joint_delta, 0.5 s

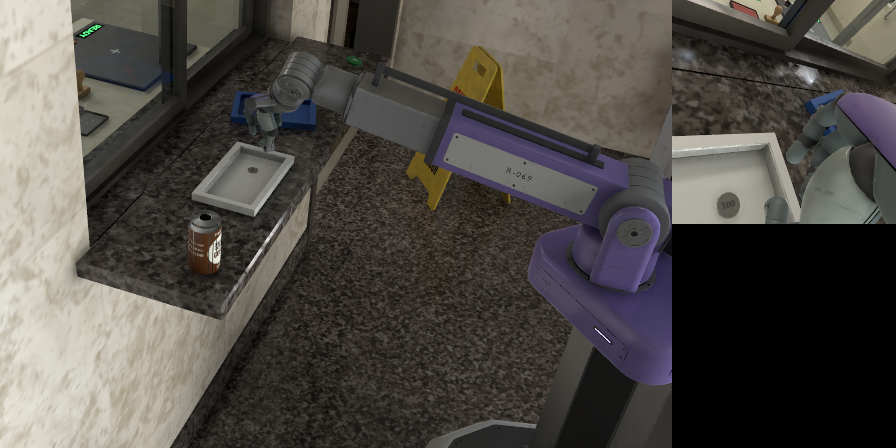R joints 43 99 135 -28 -72 48, 513 -531 64, 1 -4 -100, 2 -100 4, 15, tips 17 23 104, 17 70 105, 6 37 87, -8 32 78, -18 33 70. Torso joints 614. Camera 1118 770 894, -43 -69 -58, -88 46 11

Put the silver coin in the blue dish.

R476483503461469590496t501503499i500498500m500500500r500499499l501500500
